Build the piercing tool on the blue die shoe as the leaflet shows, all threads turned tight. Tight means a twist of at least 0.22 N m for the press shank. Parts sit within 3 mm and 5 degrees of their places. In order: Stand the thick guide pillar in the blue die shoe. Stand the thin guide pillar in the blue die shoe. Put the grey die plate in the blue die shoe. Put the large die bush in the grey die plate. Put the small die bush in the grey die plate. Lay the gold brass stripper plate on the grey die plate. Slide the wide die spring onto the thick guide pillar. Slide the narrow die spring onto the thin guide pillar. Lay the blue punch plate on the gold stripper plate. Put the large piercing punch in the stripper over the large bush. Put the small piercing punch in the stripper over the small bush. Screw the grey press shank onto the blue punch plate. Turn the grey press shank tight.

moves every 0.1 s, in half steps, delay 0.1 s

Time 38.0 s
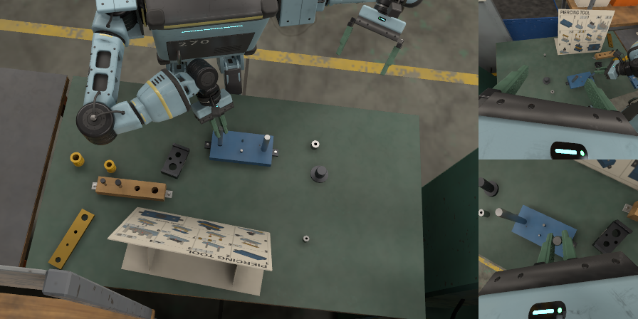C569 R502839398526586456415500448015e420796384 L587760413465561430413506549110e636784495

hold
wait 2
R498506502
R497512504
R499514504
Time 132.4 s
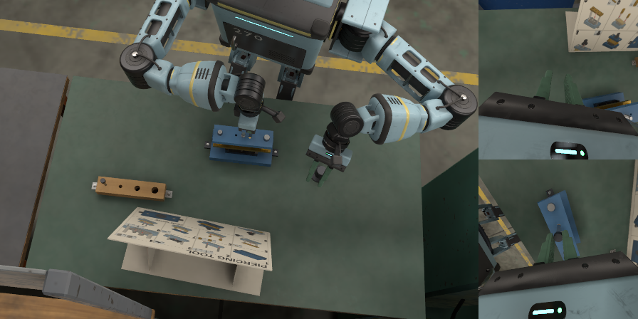C569 R524827398509600498477500403017e447787423 L567821354475582448410500544025e656785397

R500508500
R500506500
hold
hold
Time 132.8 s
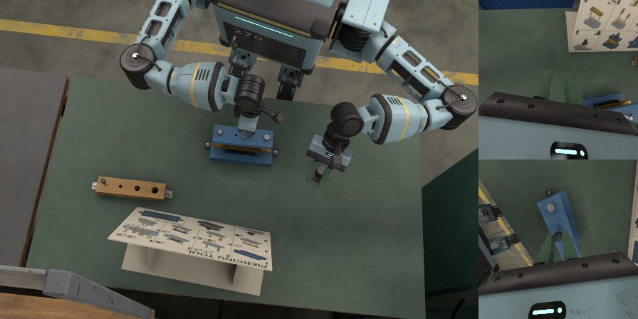C569 R524828398509600498477500403017e447787423 L566821354475582448410500544025e656785397

R500524500
R500548500
R500554500
R500546500
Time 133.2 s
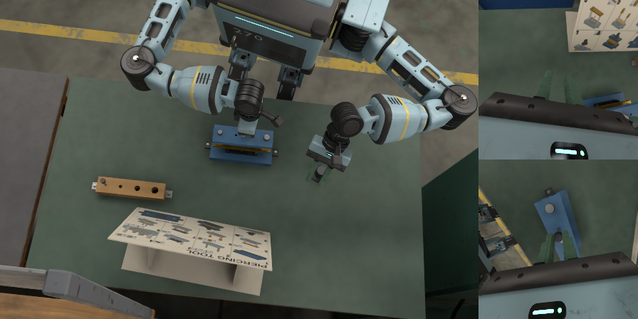C569 R524836398509600498477500403017e447792424 L566821354475582448410500544025e656785397

R500528500
hold
R500500500
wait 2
R500504500
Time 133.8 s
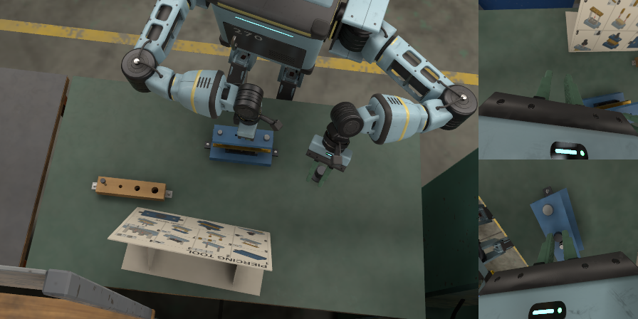C569 R524840398510600498477500403017e446794424 L566821354475582448410500544025e656785397

R500508500
R500512500
R500514500
R500510500
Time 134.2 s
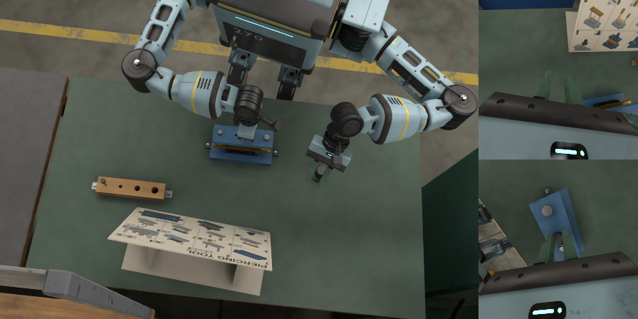C569 R524842398509600498477500403017e447795424 L566821354475582448410500544025e656785397

hold
hold
R500500500
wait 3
R500500500500500500516
hold
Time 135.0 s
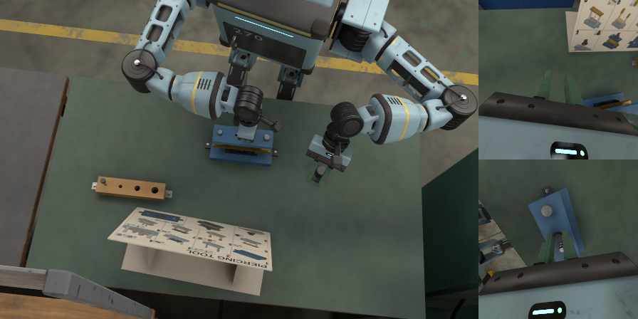C569 R524842398510600498477500403017e446795424 L566821354475582448410500544025e656785397

hold
hold
hold
hold
R498478501500502500504
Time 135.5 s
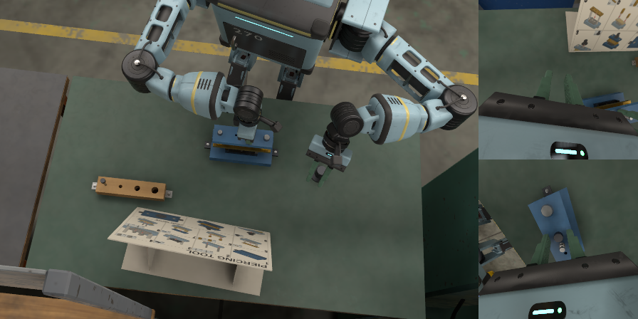C569 R524842398510600498477500403033e446795424 L566821354475582448410500544025e656785397

R490456497500506500500
R461446487500516500500
R428448478501528502500
R404458472501534502500
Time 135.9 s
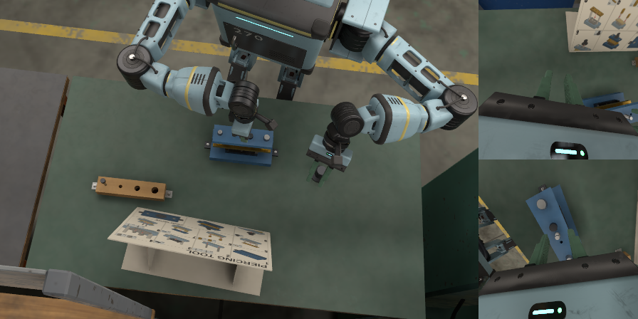C569 R516832395509600497465500406037e441790426 L567821354475582448410500544025e656785397

R393472465500534500500
R389482464500534500500
R389488464501536502500
R389492466501536502500
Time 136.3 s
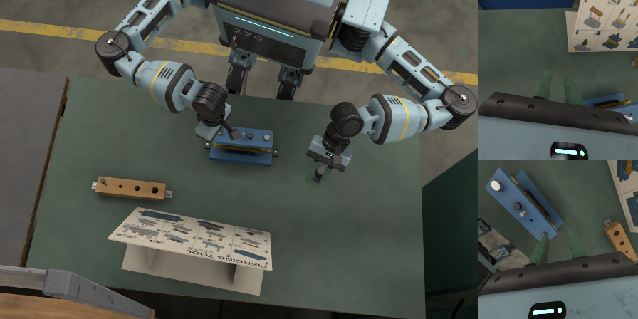C569 R495827388508600495444500417037e430788433 L566821354475582448410500544025e656785397

R387496465501534502500
R387498465501534502500
R389502464501536502500
R389504464501536502500
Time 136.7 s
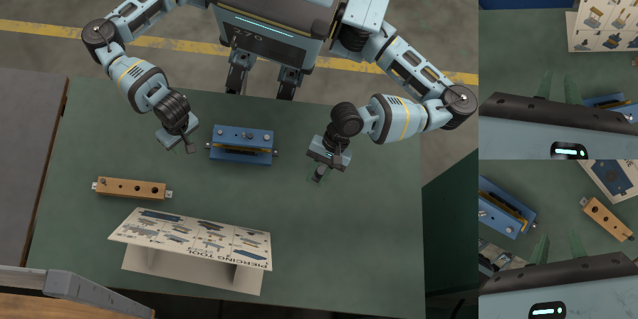C569 R467827380505600494422500438037e419787443 L566821354475582448410500544025e656785397

R389508466500534500500
R388512467500534500500
R388514467501536502500
R391518466501536502500
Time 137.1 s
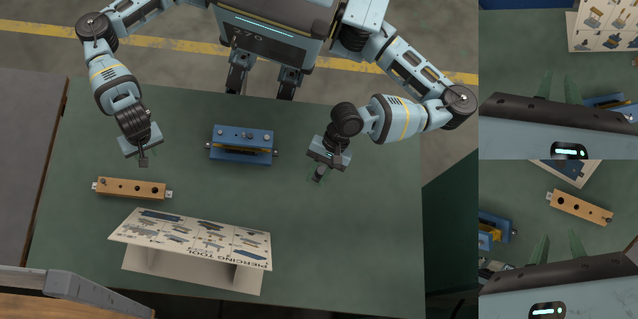C569 R446828373504600494410501457037e415787447 L566821354475582448410500544025e656785397

R391524466499534503500
R396534468499534503500
R403540470501534502500
R428542478500526500500
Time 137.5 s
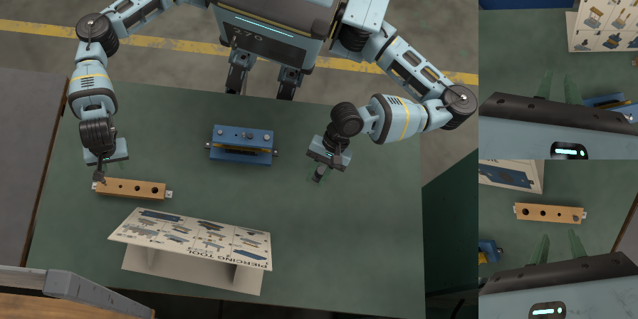C569 R422834366501600493401500483037e415788447 L566821354475582448410500544025e656785397

R454538485500518500500
R478532491499512503500
R492524495499508503500
hold
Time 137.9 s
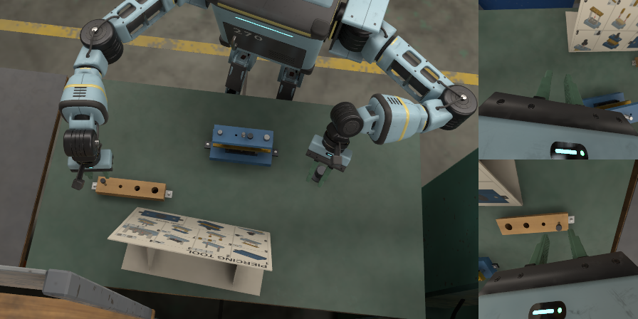C569 R413842364500600493400500496037e418791444 L566821354475582448410500544025e656785397

R500504500
R502500499500500500500
hold
hold
hold
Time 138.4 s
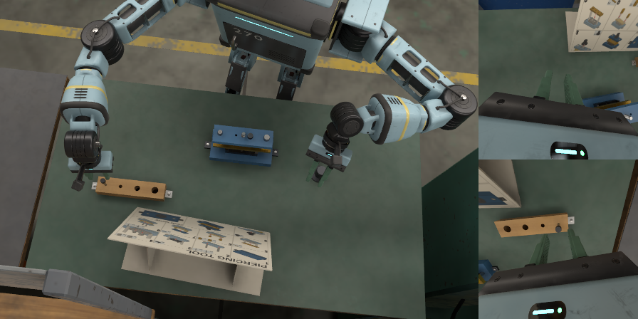C569 R413843363500600494400500497037e418791444 L566821354475582448410500544025e656785397

R500516500
R500534500
R500542500
R500538500
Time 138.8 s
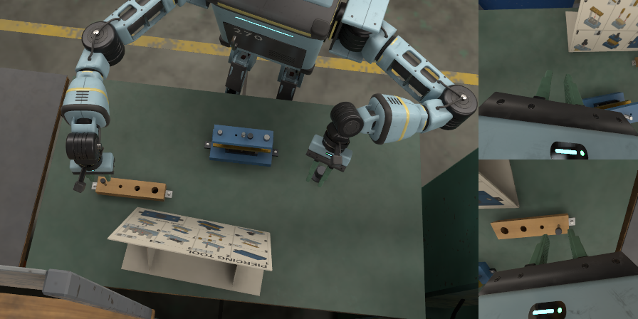C569 R413849363500600494400500497037e419794444 L566821354475582448410500544025e656785397

R500532500501500502500
R500524500
R500512500
R500504500
